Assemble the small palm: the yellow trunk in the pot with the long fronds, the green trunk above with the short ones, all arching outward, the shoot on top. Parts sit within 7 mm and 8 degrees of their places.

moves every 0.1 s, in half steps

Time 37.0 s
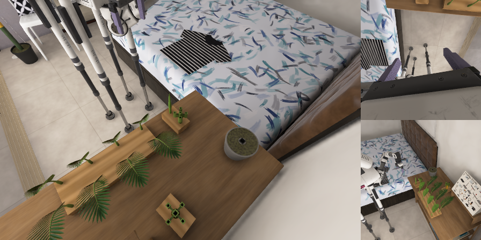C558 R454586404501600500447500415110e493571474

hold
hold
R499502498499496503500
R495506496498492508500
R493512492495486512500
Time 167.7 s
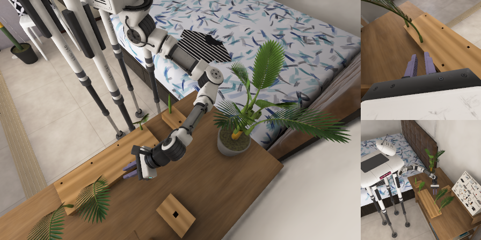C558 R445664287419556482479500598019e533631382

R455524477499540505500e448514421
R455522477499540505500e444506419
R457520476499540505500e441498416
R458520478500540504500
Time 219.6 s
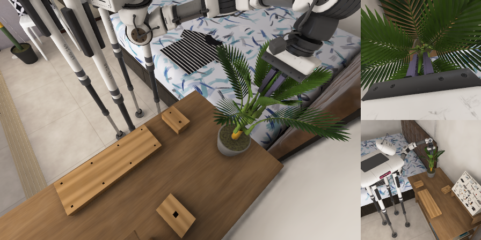C558 R559591326481597486439500579013e543566416

R500512500
R500512500
hold
hold
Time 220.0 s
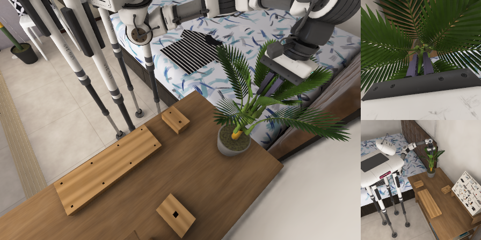C558 R559593326481597485439500579013e544567416

R500500500
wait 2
R500500500502500499510
hold
R500500500500500500500
hold
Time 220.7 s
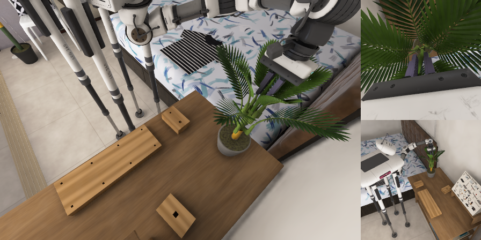C558 R559593326482597486439500579022e544566416

hold
hold
R500494500
R500482500
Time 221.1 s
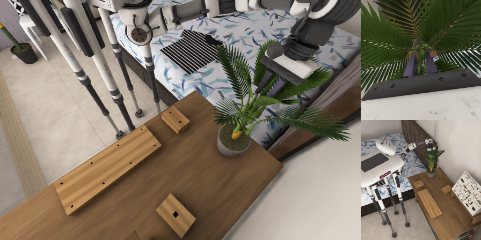C558 R559593326482597486439500579023e544566416

R500466500
R500450500
R500440500e487466485
R500436500e485462481
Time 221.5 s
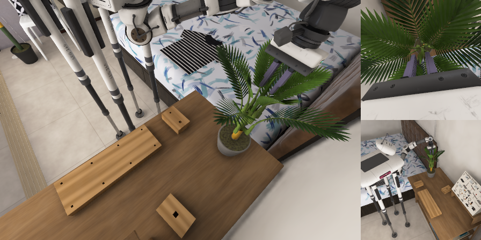C558 R559584326482597486439500579023e542562414

R500440500e485466481
R500452500
R500466500
hold
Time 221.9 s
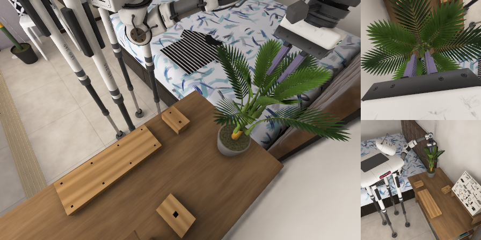C558 R559574326482597486439500579023e540557411

R500494500
hold
hold
R497484502500500500540
R493466504499500498540
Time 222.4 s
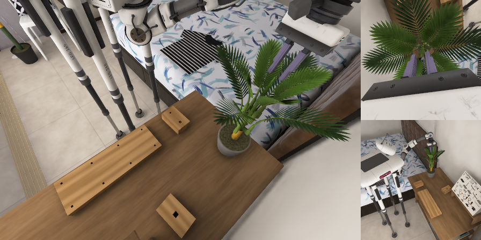C558 R559573326482597486439500579023e539556410

R485438511496500498540e485468502
R480420518494498497540e481458506
R473408525492496498540e477456516
R466410529492496498540e476458523
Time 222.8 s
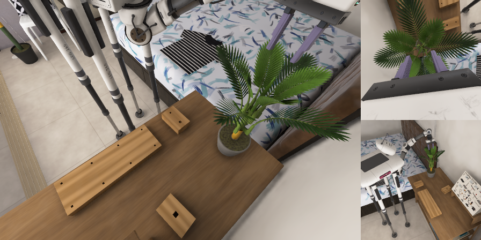C558 R556560329483597483438503579051e536549411

R460414535491496496540e477460532
R456424537491496496538e480466537
R463442533492496498500e484476532
R473462522e488484523
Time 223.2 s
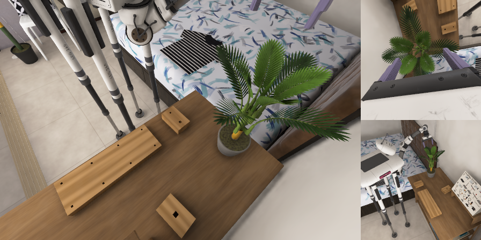C558 R547542336487596475436511576110e531542418

R486482512498500501500
R495494503498500501500
R500500500
hold
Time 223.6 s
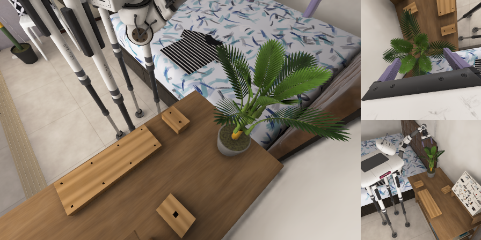C558 R545540338486596474435511575110e531541420

hold
hold
hold
hold
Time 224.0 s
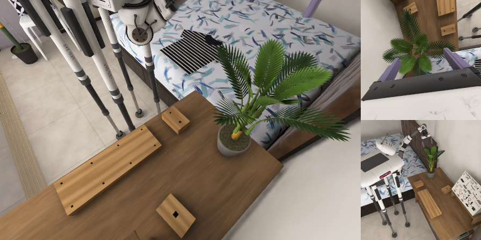C558 R545540338486596474435511576110e531541420

hold
hold
hold
hold
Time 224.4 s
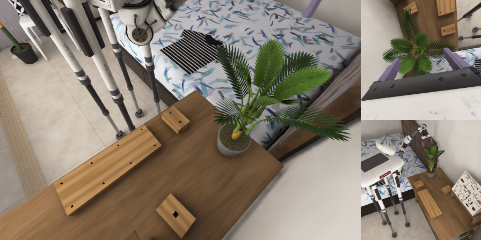C558 R545540338486596474435511576110e531541420

done
